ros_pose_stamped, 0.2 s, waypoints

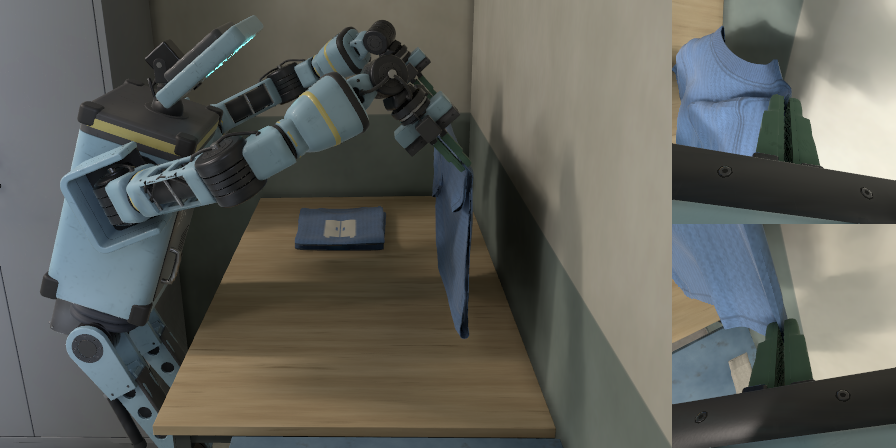R 701 -352 478, 67 0 -74, 74 -2 67, 3. L 708 301 479, 67 -1 -74, 74 -1 67, 3. Base. Camera 529 -1630 831, -4 94 -34, 100 3 -3
right_pose: {position: {x: 0.7007, y: -0.3517, z: 0.4778}, orientation: {x: 0.666, y: 0.654, z: 0.257, w: 0.249}}
right_gripper: {position: 0.0035}
left_pose: {position: {x: 0.7079, y: 0.3010, z: 0.4786}, orientation: {x: 0.666, y: 0.654, z: 0.253, w: 0.255}}
left_gripper: {position: 0.0032}
base: {forward: 0.0000, left: 0.0000, turn_left: 0.000}

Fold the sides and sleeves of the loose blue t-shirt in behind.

right_pose: {position: {x: 0.6987, y: -0.3517, z: 0.4698}, orientation: {x: 0.666, y: 0.654, z: 0.257, w: 0.249}}
right_gripper: {position: 0.0014}
left_pose: {position: {x: 0.7068, y: 0.3010, z: 0.4705}, orientation: {x: 0.666, y: 0.654, z: 0.254, w: 0.255}}
left_gripper: {position: 0.0017}
base: {forward: -0.0002, left: 0.0001, turn_left: 0.000}
